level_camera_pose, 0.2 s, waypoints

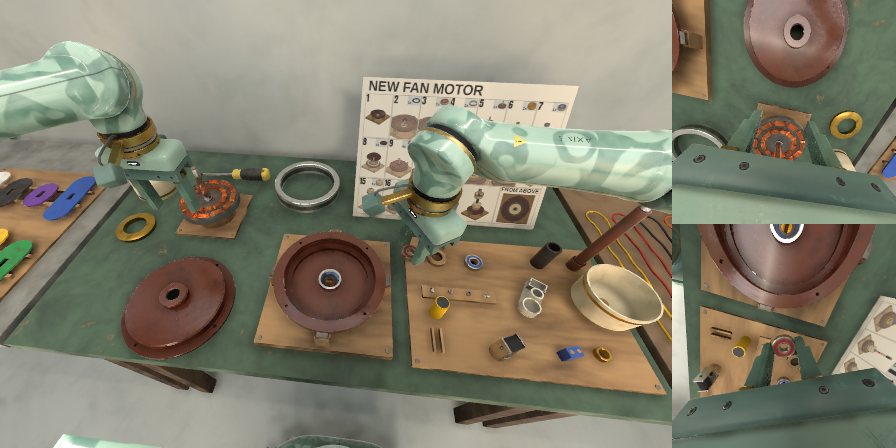R 132 395 273, 1 100 1, -41 -1 91, 30. L -292 355 347, 0 100 0, -100 0 10, 60. Base. Head 6 50. Camera 494, 0 77 64, 100 0 0
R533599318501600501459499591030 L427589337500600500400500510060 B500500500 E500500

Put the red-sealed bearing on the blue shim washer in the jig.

R520599316500600501459499591000
